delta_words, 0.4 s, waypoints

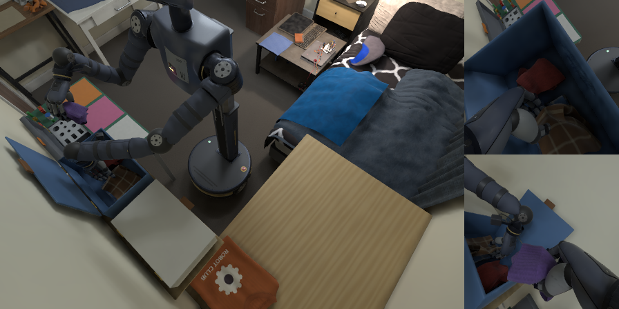R -682 806 579, -7 93 -37, -16 -38 -91, 20, tips 15 29 125, 21 64 126, 4 64 125, -13 59 122, -28 60 109. L -563 995 396, 47 83 -31, 70 -56 -45, 23, tips 15 -28 124, 21 -66 125, 4 -66 125, -12 -65 121, -27 -65 110. Base. Camera 1310, -3 90 44, 100 3 0

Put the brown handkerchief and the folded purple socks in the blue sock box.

R right 1 up 1 close 4t500503500i500498499m500499498r500501499l500500500 L left 8 up 1 away 7 tipaway 2 ccw 1 tipleft 2 open 6t500504500i500498500m500497500r500496500l500494499 B501500500
